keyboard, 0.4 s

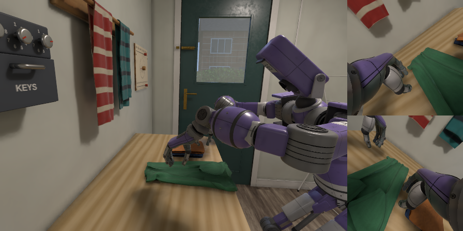R 155 332 876, 0 100 -6, -100 0 -3, 30, tips 14 24 125, 21 69 125, 4 70 125, -13 70 121. L 23 331 667, -1 100 7, 98 2 -22, 30, tips 15 -24 124, 21 -69 126, 4 -69 125, -13 -70 122. Base. Camera 449, 0 21 98, 100 -2 0

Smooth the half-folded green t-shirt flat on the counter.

L> a77 f10 s6 e3 j1
